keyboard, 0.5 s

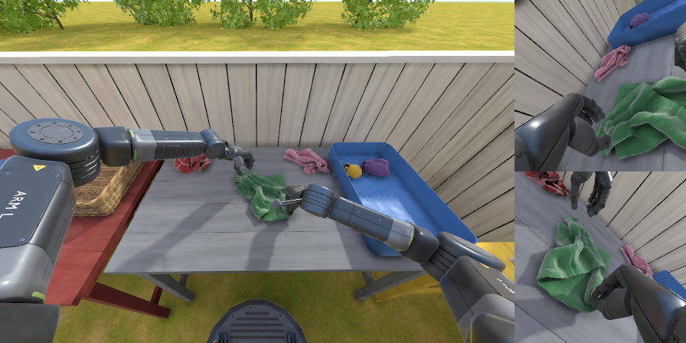R 124 553 362, 0 100 3, -13 -3 99, 0, tips 15 39 124, 22 52 126, 4 51 125, -13 47 121, -28 49 109. L -51 500 505, 5 100 5, -67 7 -74, 32, tips 15 -24 124, 21 -70 125, 4 -71 125, -12 -71 122, -28 -73 109. Base. Head 0 43. Camera 1387, 0 71 70, 100 0 0

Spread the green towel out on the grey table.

R> a34 B 0 -32 0.0
